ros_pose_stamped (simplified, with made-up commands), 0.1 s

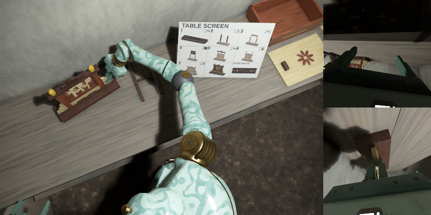R 589 -412 75, 33 55 -76, -86 51 0, 9. L 607 233 71, 28 -65 -71, 92 40 0, 110. Base. Camera 152 -110 1212, 11 -24 -96, -91 -42 0
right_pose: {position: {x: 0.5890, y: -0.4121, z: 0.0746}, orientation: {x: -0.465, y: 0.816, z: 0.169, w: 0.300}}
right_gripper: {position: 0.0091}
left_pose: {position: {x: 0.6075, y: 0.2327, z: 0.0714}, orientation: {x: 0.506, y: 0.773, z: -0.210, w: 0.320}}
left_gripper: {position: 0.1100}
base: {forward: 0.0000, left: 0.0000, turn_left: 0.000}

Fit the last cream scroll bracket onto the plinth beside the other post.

right_pose: {position: {x: 0.5895, y: -0.4121, z: 0.0690}, orientation: {x: -0.465, y: 0.815, z: 0.168, w: 0.300}}
right_gripper: {position: 0.0000}
left_pose: {position: {x: 0.6076, y: 0.2326, z: 0.0713}, orientation: {x: 0.507, y: 0.773, z: -0.210, w: 0.320}}
